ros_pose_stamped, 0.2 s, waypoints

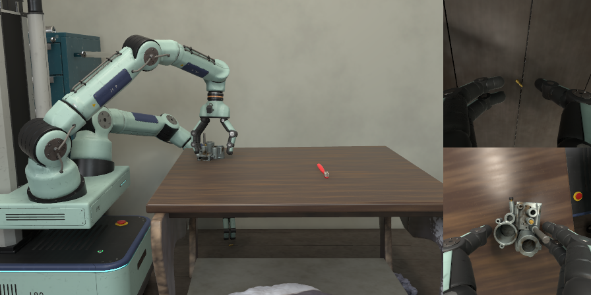R 517 192 529, -5 -17 -98, -97 26 0, 99, tips 0 -62 177, 15 60 178, -15 60 178. L 546 565 48, 0 0 -100, -16 99 0, 56, tips 0 46 174, 15 -31 161, -15 -32 161. Camera 648 -1617 863, -6 98 -18, 100 5 -2
right_pose: {position: {x: 0.5166, y: 0.1923, z: 0.5290}, orientation: {x: 0.606, y: -0.791, z: 0.054, w: 0.070}}
right_gripper: {position: 0.0991}
right_thumb: {thumb_x: 0.0000, thumb_y: -0.0616, thumb_z: 0.1766}
right_index: {index_x: 0.0152, index_y: 0.0600, index_z: 0.1783}
right_middle: {middle_x: -0.0152, middle_y: 0.0599, middle_z: 0.1783}
left_pose: {position: {x: 0.5455, y: 0.5650, z: 0.0478}, orientation: {x: 0.078, y: -0.997, z: 0.000, w: 0.001}}
left_gripper: {position: 0.0555}
left_thumb: {thumb_x: 0.0000, thumb_y: 0.0461, thumb_z: 0.1738}
left_index: {index_x: 0.0152, index_y: -0.0315, index_z: 0.1607}
left_middle: {middle_x: -0.0152, middle_y: -0.0323, middle_z: 0.1609}

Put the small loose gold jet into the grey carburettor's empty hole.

right_pose: {position: {x: 0.5166, y: 0.1923, z: 0.5292}, orientation: {x: 0.606, y: -0.791, z: 0.054, w: 0.070}}
right_gripper: {position: 0.0994}
right_thumb: {thumb_x: 0.0000, thumb_y: -0.0612, thumb_z: 0.1765}
right_index: {index_x: 0.0152, index_y: 0.0601, index_z: 0.1783}
right_middle: {middle_x: -0.0152, middle_y: 0.0601, middle_z: 0.1783}
left_pose: {position: {x: 0.5454, y: 0.5646, z: 0.0480}, orientation: {x: 0.078, y: -0.997, z: 0.000, w: 0.001}}
left_gripper: {position: 0.0381}
left_thumb: {thumb_x: 0.0000, thumb_y: 0.0356, thumb_z: 0.1596}
left_index: {index_x: 0.0152, index_y: -0.0220, index_z: 0.1603}
left_middle: {middle_x: -0.0152, middle_y: -0.0223, middle_z: 0.1605}
